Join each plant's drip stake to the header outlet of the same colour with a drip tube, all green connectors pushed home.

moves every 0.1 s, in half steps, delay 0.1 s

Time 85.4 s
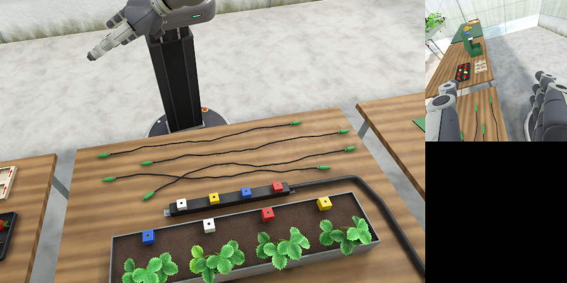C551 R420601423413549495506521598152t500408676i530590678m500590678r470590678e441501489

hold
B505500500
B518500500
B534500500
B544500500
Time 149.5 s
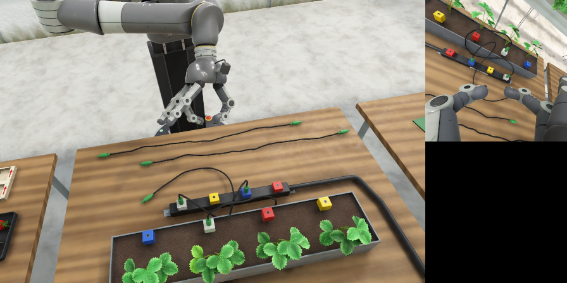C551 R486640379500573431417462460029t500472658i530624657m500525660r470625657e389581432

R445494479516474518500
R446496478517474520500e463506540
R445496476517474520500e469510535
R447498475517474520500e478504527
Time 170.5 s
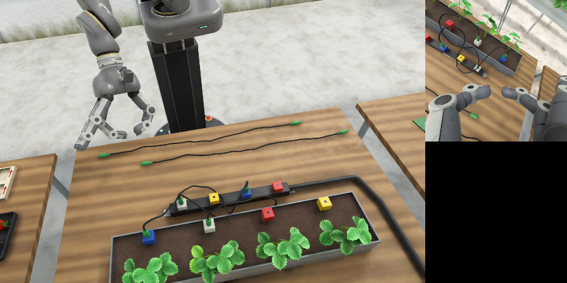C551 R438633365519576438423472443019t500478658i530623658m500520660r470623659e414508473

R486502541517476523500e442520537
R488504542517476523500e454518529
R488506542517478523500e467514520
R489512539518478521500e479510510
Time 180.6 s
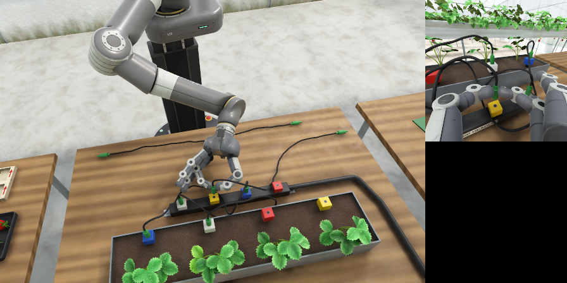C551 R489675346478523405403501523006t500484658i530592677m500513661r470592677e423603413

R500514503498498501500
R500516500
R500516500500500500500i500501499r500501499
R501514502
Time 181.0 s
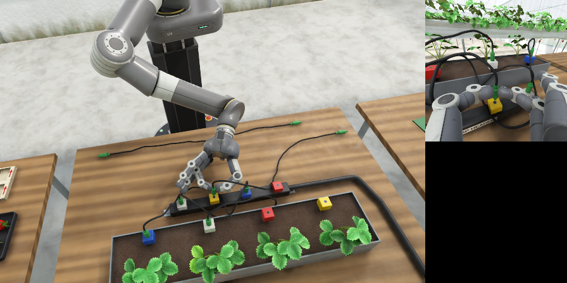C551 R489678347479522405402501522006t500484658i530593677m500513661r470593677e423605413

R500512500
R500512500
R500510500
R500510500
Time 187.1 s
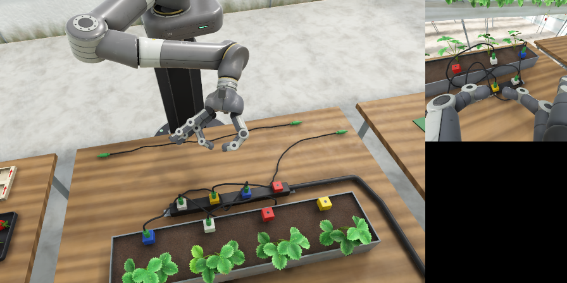C551 R493655366482551416402501521022t500476658i530625657m500521660r470625657e410595418

R508490519502502499500e507504496
R520480541505504496500t500502499i500498501m500497499r500498501e519506492
R540476555511510491500t500502500i500500499m500499500r500499500
R558478558515516487500t500503499i500499501m500496498r500499501
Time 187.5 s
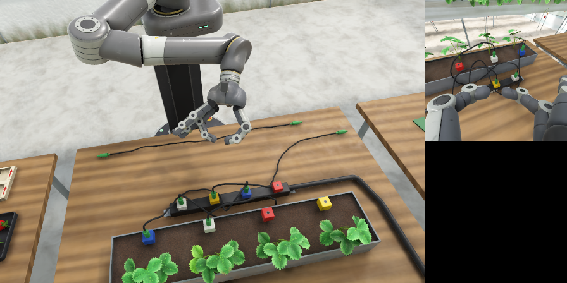C551 R496652373481554418403503524020t500477657i530623658m500520659r470623658e412596417

R574484555518520482500t500499501i500502499m500501501r500502499
R581490549521522479500t500502499i500498502m500496499r500499502e601416474
R585496543523522480500t500500501i500500499m500501502r500501500e598428482
R588498538523522480500i500500499m500501501e586468487
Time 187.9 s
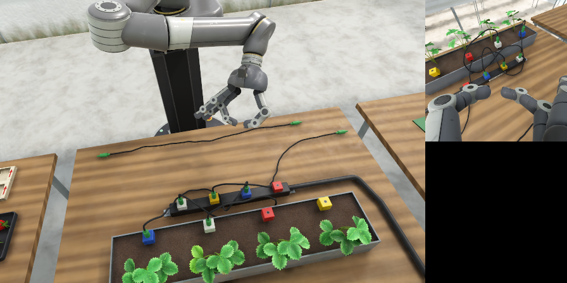C551 R512649384479567429409512539017t500478657i530623658m500518659r470624658e431584410

R588502535523522478500i500502498e577492492
R587506531523520478500e570500495
R587508531521520479500e561516495
R589508529521520479500e561520498
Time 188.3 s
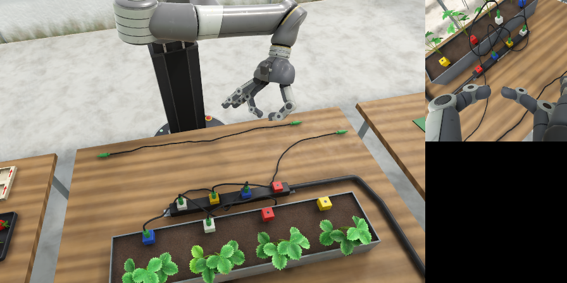C551 R532650392480581445419517556018t500478658i530625656m500520660r470624658e449579408

R587512528521520479500e558522500
R587514528522520476500e551530501
R586514526522520476500e549534502
R587514525520520477500e545538503
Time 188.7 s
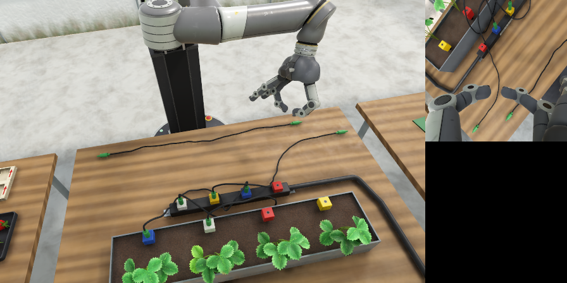C551 R552653400486592463433519572018t500478658i530625656m500520660r470624658e463583408

R587518525520520477500e545540503
R586520526520520477500
R585522525520520477500e543546510
R585520522522520476500e539554511
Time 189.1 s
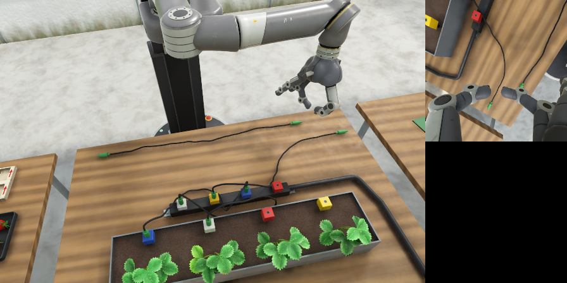C551 R572657406496598480448515584018t500478658i530625656m500520660r470624658e475590410

R583528523522520476500e535552513
R583530523520520477500e534550515
R582532522519520476500e533554517
R576540521519520476500e524554516
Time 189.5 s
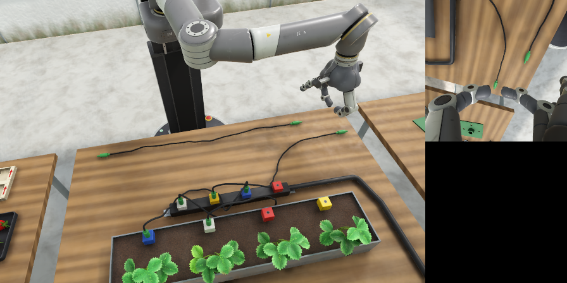C551 R591663412510599496465507593018t500478658i530625656m500520660r470624658e485601413

R569552519520520477500e516562518
R560564514520520477500e508568519
R539578509513516481500e496570517
R520584504507510486500e489566515
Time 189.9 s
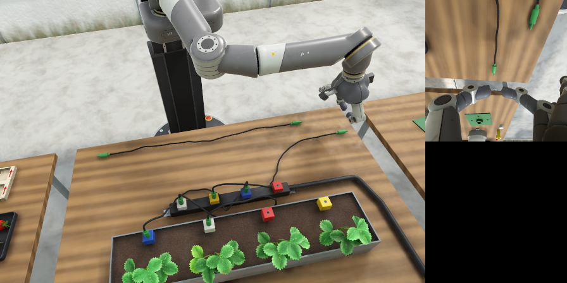C551 R606676416525596509480496598018t500478658i530625656m500520660r470624658e490613418

R507574502503504492500e489550512
R500554497e492536509
R499528498
hold
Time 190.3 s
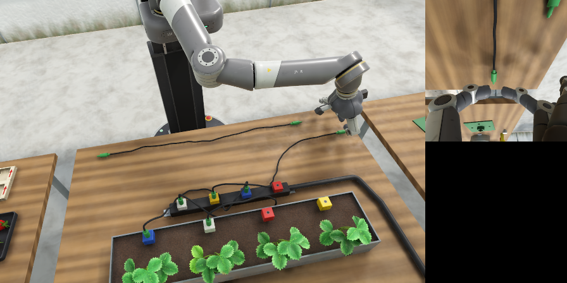C551 R608690417529595511483494598018t500478658i530625656m500520660r470624658e489624421

R499500498
hold
hold
hold
R496516498
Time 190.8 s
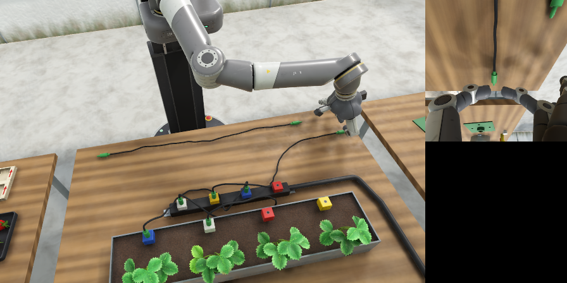C551 R608690417530595510483495598018t500478658i530625656m500520660r470624658e489625421

R493532495500502500500
R496538495
R499534498
R497526500
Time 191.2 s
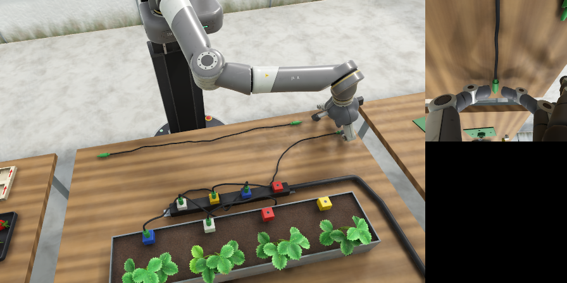C551 R607696416530595510484494599018t500478658i530625656m500520660r470624658e488627422

R499518498
hold
Rt500499500
Rt500504500m500496500
Rm500495500
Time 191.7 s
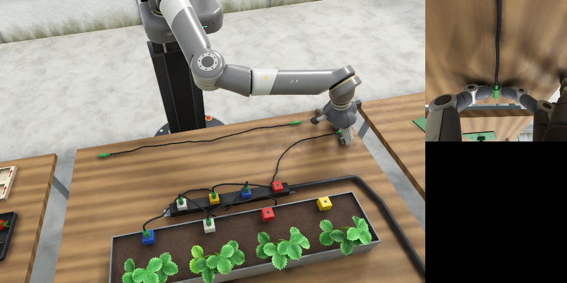C551 R607699416530595510484495599018t500479657i530625656m500520660r470624658e488628422

R500504503t500504501m500495500
Rt500503501m500495500
Rt500499501m500499500
Rt500504497i500497503m500489494r500499501
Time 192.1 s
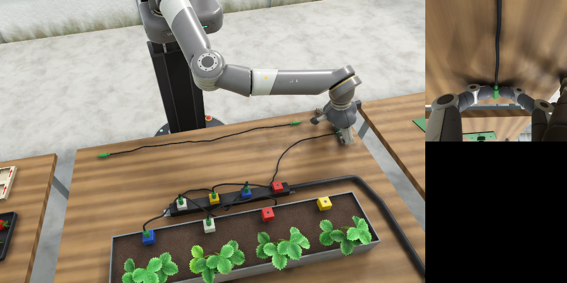C551 R607699416530595510484495599009t500483657i530625656m500515660r470624658e488628422

Rt500512492i500495504m500478485r500495504
Rt500517489i500493506m500471479r500492507
R498500501i500492506m500473481r500492507
R497490500t500519489m500471480r500492506
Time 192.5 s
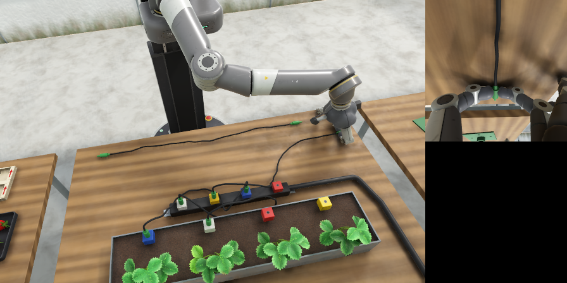C551 R607700416530595510484495599006t500483656i530622659m500512659r470619662e488629422

R495480497i500492506r500492506
R493466498i500492506r500495503
R492458499t500515491i500492505m500475483r500498501
R490460498t500512493i500492505m500479487r500497502
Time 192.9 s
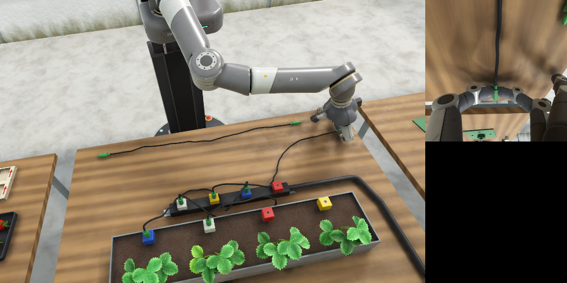C551 R606695416530595510484495599006t500484657i530614665m500513660r470608670e487626421

R492468499t500509495i500492505m500484491r500499500
R496482501t500508496i500492505m500486492r500502499
Ri500492504r500503498
Ri500492504r500505497
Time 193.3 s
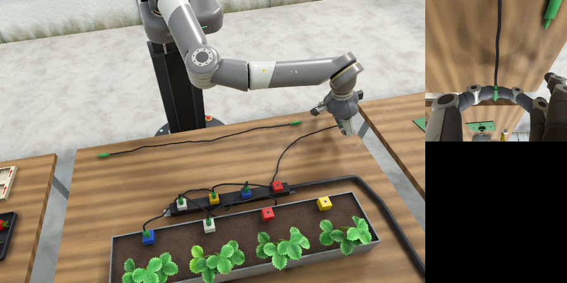C551 R604689416530595510484495599006t500484657i530604671m500513660r470602674e485622419

Rt500508495i500493504r500505497
R499496498
R495478497497498503500
R492456494491494505500e503470492
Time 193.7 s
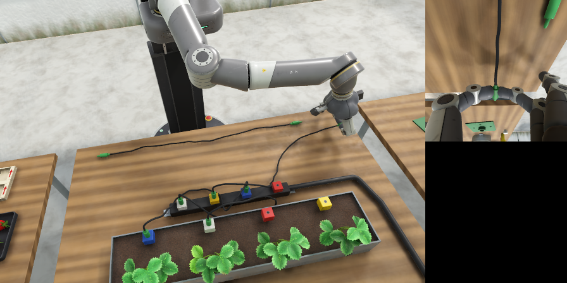C551 R604688416530595510484495599006t500484657i530595676m500513660r470607671e485622419

R488442492484488512500e513452491
R488440489479484515500e525438492
R486442483476482518500t500509495m500485491e527438495
R485444479474482519500e528442499
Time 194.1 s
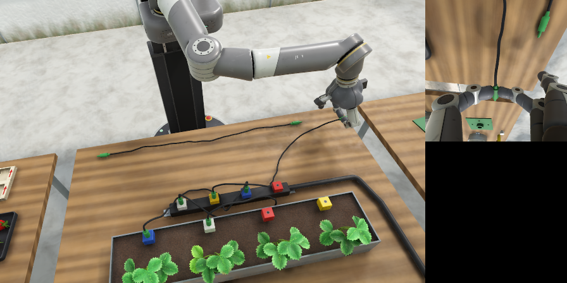C551 R602677413522597501476504597006t500484657i530594677m500513660r470607671e488612416

R483448475474482519500t500510494m500483490
R482450473476482521500t500512493m500480488
R481452469476482521500t500514491m500477485
R478456466476482518500t500516490m500475483e513458502
